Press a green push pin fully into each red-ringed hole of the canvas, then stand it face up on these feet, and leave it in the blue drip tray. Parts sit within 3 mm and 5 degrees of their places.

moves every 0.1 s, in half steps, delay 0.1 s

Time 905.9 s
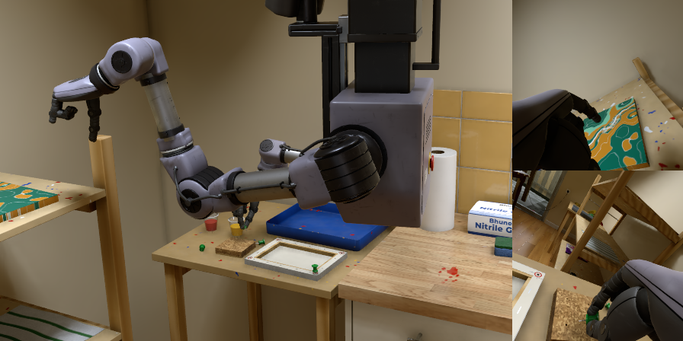C516 R487687751482597482426475438000t514537624i521555625m505545563r488543556l472540551e573638728 L402575611470594516591534475059t515504624i525403625m505457574r489460566l473462560e470610599

R557500495517454518500
R557502495519454519500
R557502495520452517500
R554506496518454516500t506515495i499485494
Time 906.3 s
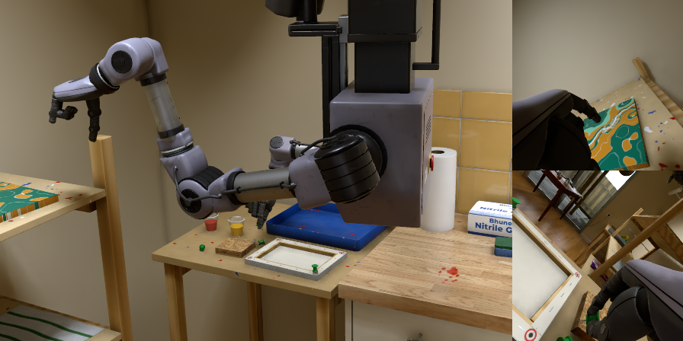C516 R499687750474596489456478413000t514537624i521555625m505545563r488543556l472540551e582632731 L402575611470594516591534475059t515504624i525403625m505457574r489460566l473462560e470610599

R549510497515456517500t507517494i499484493
R536516499511468512500t506517494
R522520499507480507500t504512496i499489495
R510518499503490502500t503508497i499492497
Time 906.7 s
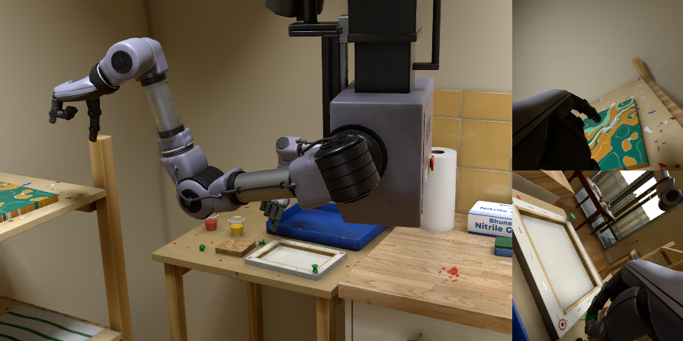C516 R508690750466594491485486402000t516537624i521556625m505545563r488543556l472540551e587628732 L402575611470594516591534475059t515504624i525403625m505457574r489460566l473462560e470610599

hold
Rl500500501
Rm500500501
hold
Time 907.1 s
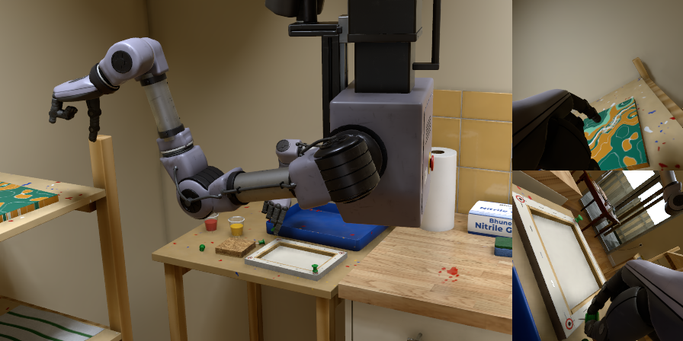C516 R509691750466594491487486402000t516537624i521556626m505545563r488543556l472540551e587629732 L402575611470594516591534475059t515504624i525403625m505457574r489460566l473462560e470610599

R506502501498500518500
R517504503495498542500
R525506506496498556500t502510497i499490496
R521510508496500559500t502511497i499488496m500500499
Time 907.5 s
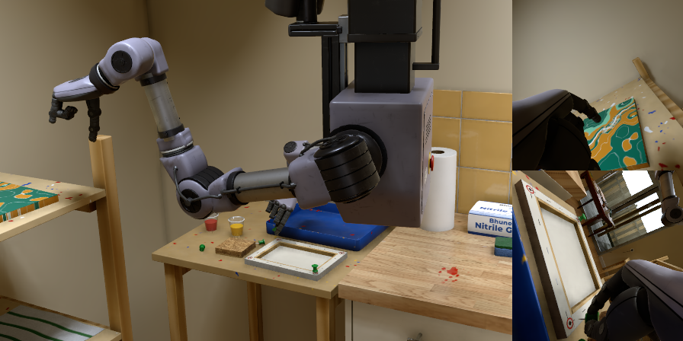C516 R510692750448585489491482402000t516537624i521556626m505545564r488543556l472540552e591626733 L402575611470594516591534475059t515504624i525403625m505457574r489460566l473462560e470610599

R515512507495500549500t502508498i499491497l500500499
R511512502497498536500i499492497
R504510500499498521500
R502508501t502509497m500500501
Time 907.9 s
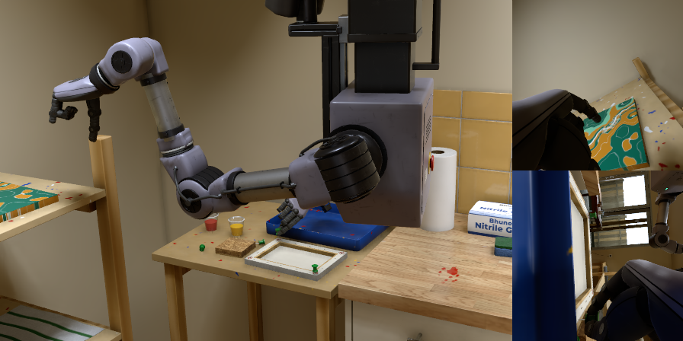C516 R513693751424563487498477403000t516536624i521556626m505545563r488543556l472540551e595625732 L402575611470594516591534475059t515504624i525403625m505457574r489460566l473462560e470610599

R500508500l500500501
R501510498
R501510498
R500508500
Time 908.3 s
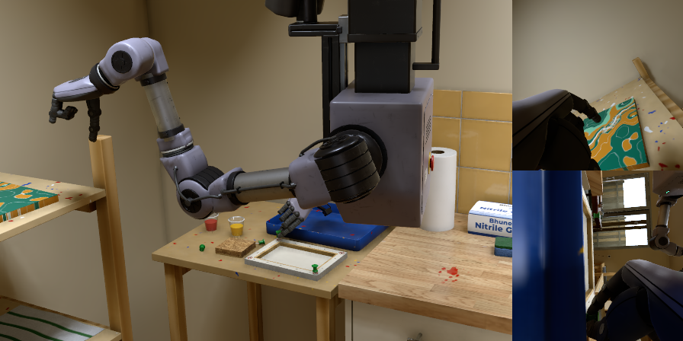C516 R513695750423562487499478403000t515537624i521556626m505545564r488543556l472540551e594627731 L402575611470594516591534475059t515504624i525403625m505457574r489460566l473462560e470610599

R500510500t503509498i499491497
R501512498t503510497i499489496m500500499
Rt504512496i499487495l500500499
Rt504513496i499485494
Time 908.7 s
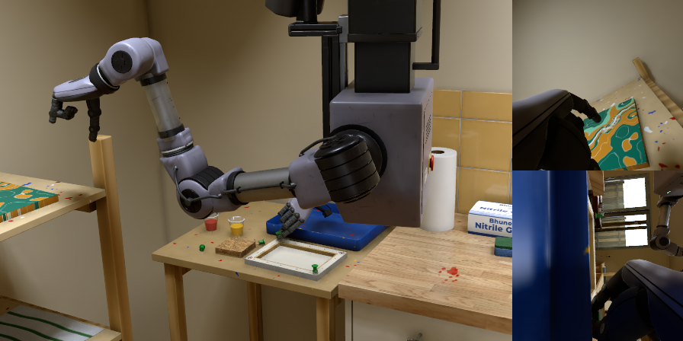C516 R513696750423562486499477403000t515538624i521557626m505545563r488543556l472540551e593629731 L402575611470594516591534475059t515504624i525403625m505457574r489460566l473462560e470610599

R500502500t505514495i499483493
R499498502t505516495i499481492
Rt505516494
R499498502t504515494i498483492
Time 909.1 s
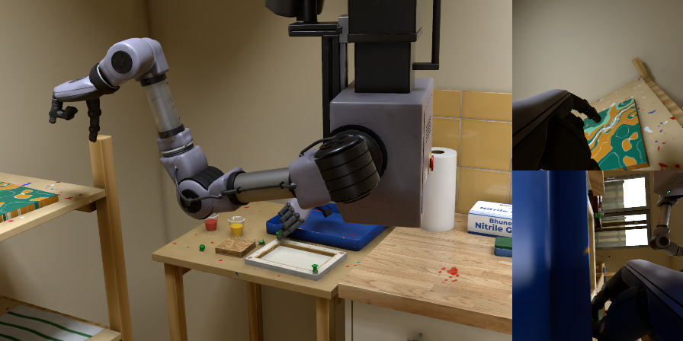C516 R513696751423563487499478403000t515538624i521556626m505545563r488543556l472540551e593629731 L402575611470594516591534475059t515504624i525403625m505457574r489460566l473462560e470610599

R500498500t504511496i499488495
Rt503507498i499492497
Rt503508498
hold
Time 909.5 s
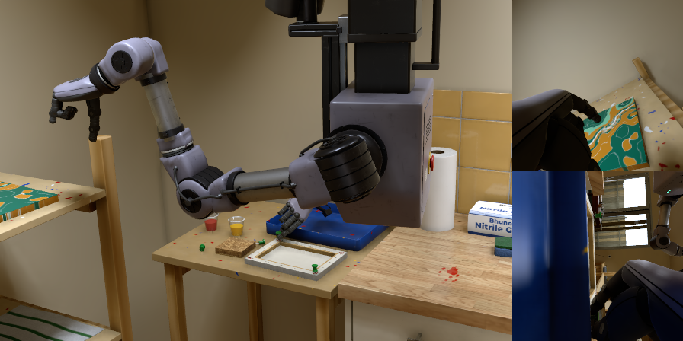C516 R513696751423563487499478403000t516536625i521556625m505545563r488543556l472540551e594628731 L402575611470594516591534475059t515504624i525403625m505457574r489460566l473462560e470610599

Rt502506498i500495498
Rt500502500i500499500
Rt500499500i500501500
hold
Rt500499500
Rt500499500i500501500
Rt500496500i500504500
Rt500493500i501507500m500499504r500499504l500499503
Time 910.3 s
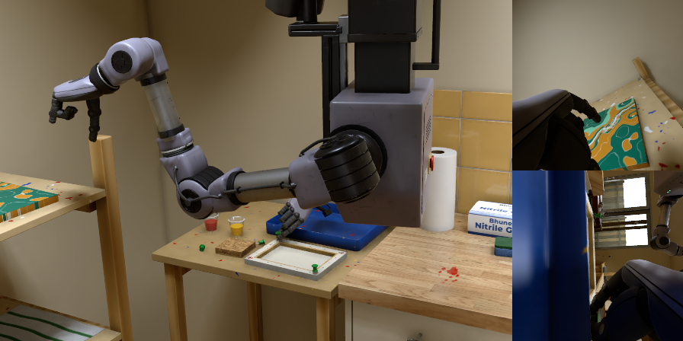C516 R513696751423563487499478403003t515534625i521558626m505545563r488543556l472540551e594628731 L402575611470594516591534475059t515504624i525403625m505457574r489460566l473462560e470610599

Rt500493500i501508500m500500506r500498506l501498505
Rm500500506r500497507l501498506
Rm500500506r500499505l500499505
Rm500499505r500500504
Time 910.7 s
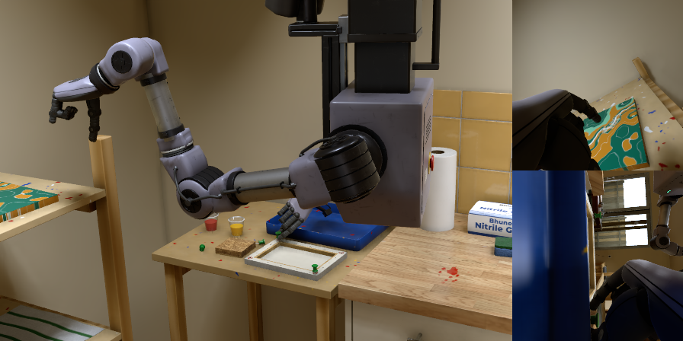C516 R513696751423563487499478403014t515527625i522567626m505544570r489540563l473538557e594628731 L402575611470594516591534475059t515504624i525403625m505457574r489460566l473462560e470610599

Rm500499504l500500502
hold
hold
R500494500
R500486500
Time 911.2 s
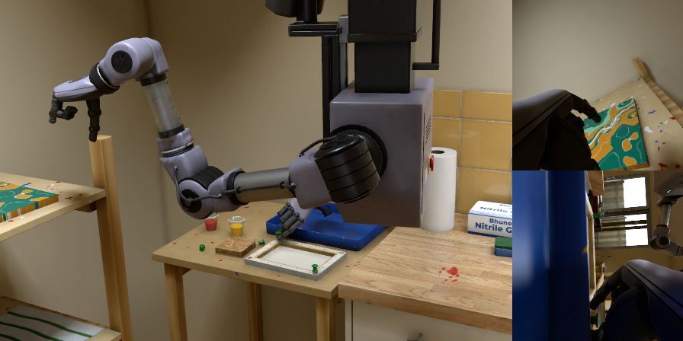C516 R513696751423563487499478403014t515526625i522567626m505543574r489541566l473538559e594628731 L402575611470594516591534475059t515504624i525403625m505457574r489460566l473462560e470610599

R500476500
R499468502
R496460502501500498500
R486462503500498496500
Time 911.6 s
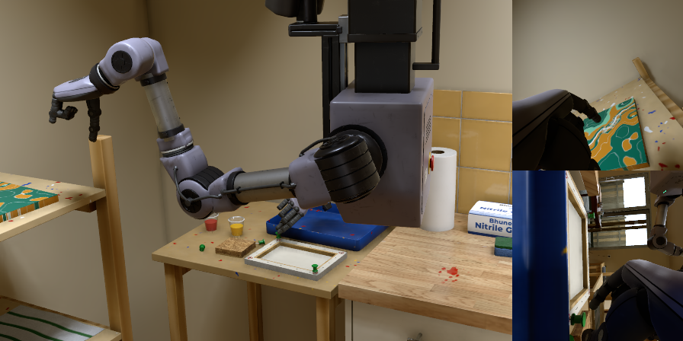C516 R512690751423563487498478403014t515526625i522567626m505543574r489541566l473538559e596623733 L402575611470594516591534475059t515504624i525403625m505457574r489460566l473462560e470610599

R458480507502492489500
R434504508502490485500
R436534505501492487500
R457554501499494490500
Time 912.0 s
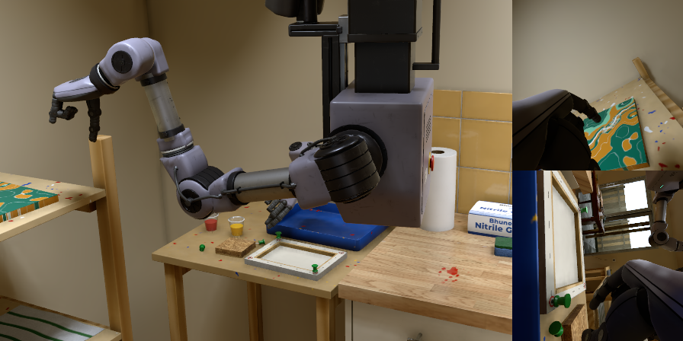C516 R503688752430569484502479402014t515526625i522567626m505543574r489541566l473538559e589627733 L401575611469594516591534475059t515504624i525403625m505457574r489460566l473462560e470610599

R478552498
R492536497
R502520501501500498500
hold
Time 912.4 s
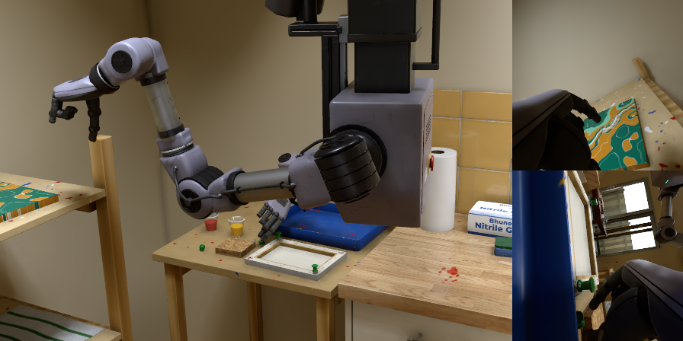C516 R499697752433572482504478402014t515526625i522567626m505543574r489541566l473538559e575637728 L402575611470594516591534475059t515504624i525403625m505457574r489460566l473462560e470610599

hold
hold
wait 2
R501500503
hold
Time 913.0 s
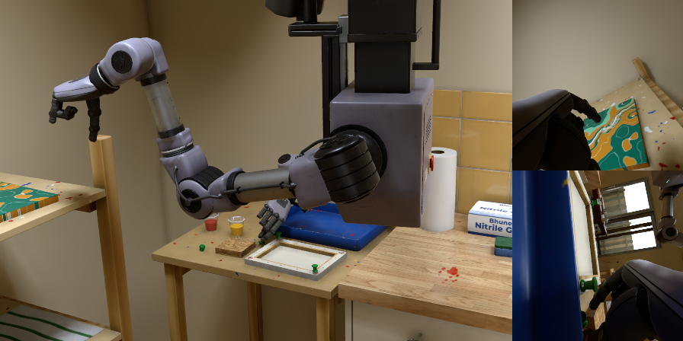C516 R499698752433572482504479402014t515526625i522567626m505543574r489541566l473538559e575638728 L402575611470594516591534475059t515504624i525403625m505457574r489460566l473462560e470610599

hold
hold
R500482500
R502464504
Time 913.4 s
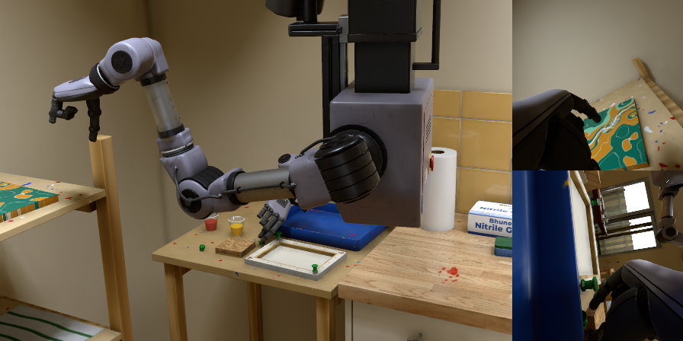C516 R499697752433572482504478402014t515526625i522567626m505543574r489541566l473538559e575637728 L402575611470594516591534475059t515504624i525403625m505457574r489460566l473462560e470610599

R510446522
R518432539498498499500
R529426556
R537424565
